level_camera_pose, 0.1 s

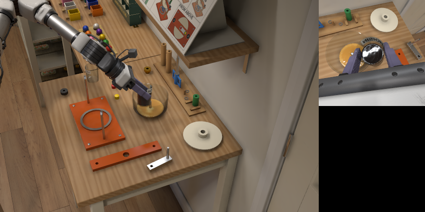R -33 891 1054, 73 68 -8, 16 -29 -94, 50. Base. Camera 1028, 1 67 74, 100 -2 0
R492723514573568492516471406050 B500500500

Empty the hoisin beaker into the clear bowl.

R492723513573568492516471406040
